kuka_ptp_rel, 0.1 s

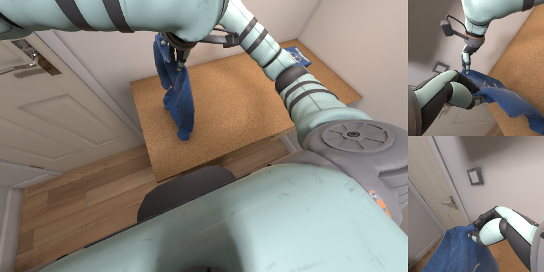R joints 55 44 -25 92 108 -69 67, 555 -82 1126, -24 83 -51, 97 23 -9, 0, tips 15 35 103, 19 47 105, 7 46 105. L joints 113 20 -74 99 114 -126 139, 410 -92 1145, 5 16 -99, -100 4 -5, 1, tips 13 -34 104, 17 -48 106, 3 -48 105. Torso joints 290. Base. Camera 93 -27 1396, 38 -18 -91, -38 -92 3

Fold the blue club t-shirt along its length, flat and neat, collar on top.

R: PTP_REL {A1 -0.29, A2 0.26, A3 0.26, A4 -0.03, A5 0.39, A6 -0.13, A7 -0.43}
L: PTP_REL {A1 0.24, A2 -0.68, A3 -0.14, A4 -0.82, A5 0.00, A6 -0.02, A7 -0.07}
L: GRIP(0.0)
SET_torso({t1 -1.0})
